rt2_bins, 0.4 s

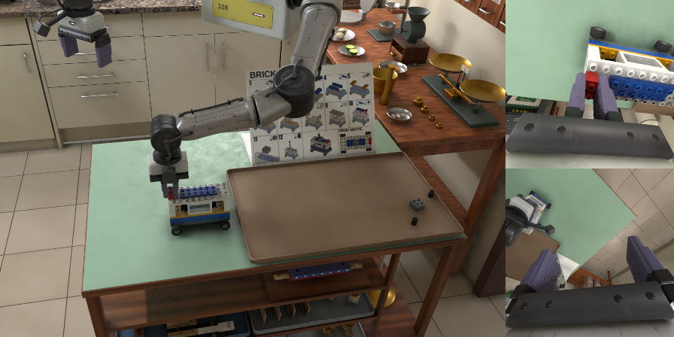R 593 -140 437, 0 0 -100, 0 -100 0, 94. L 606 84 124, 1 1 -100, -64 77 0, 15. Base. Camera 1385 711 958, -71 -36 -61, -47 88 4

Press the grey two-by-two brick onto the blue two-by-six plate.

0 128 128 128 128 128 128 0 128 129 132 128 128 128 186 128 128 128
